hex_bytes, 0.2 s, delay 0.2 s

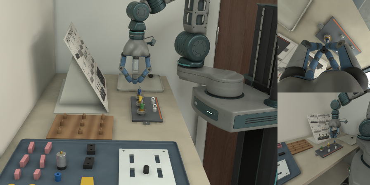R 1 405 1382, 0 100 0, 2 0 -100, 19, tips 0 -18 157, 19 0 157, 0 20 157, -19 0 157. Base. Camera 504, 1 32 95, 100 -4 0

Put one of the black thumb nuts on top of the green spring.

7AB9667DE7E67FF3BDF87800800800800800800800800800800800800800800800
